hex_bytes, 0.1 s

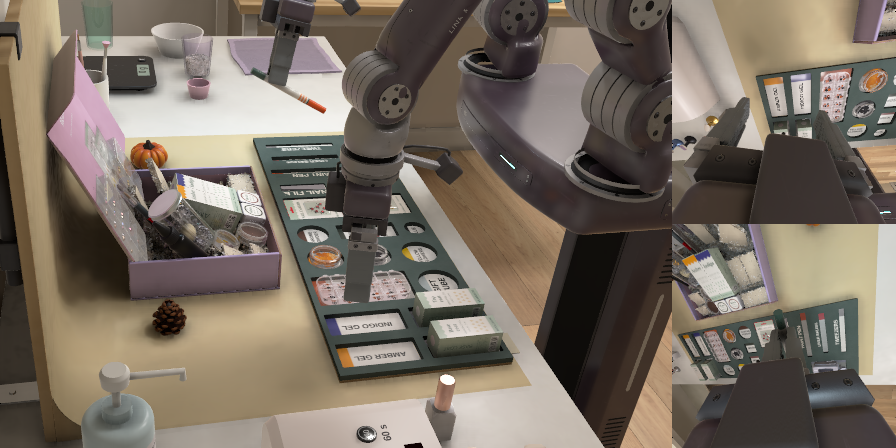R -50 486 1221, -17 96 -24, -19 21 96, 10. L 76 546 796, 1 100 -1, 7 1 100, 94. Base. Camera 674, 5 52 85, 100 -9 0

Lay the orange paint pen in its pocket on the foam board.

77684F92176A6BD7E3E827FC8017FE800800800014800800800
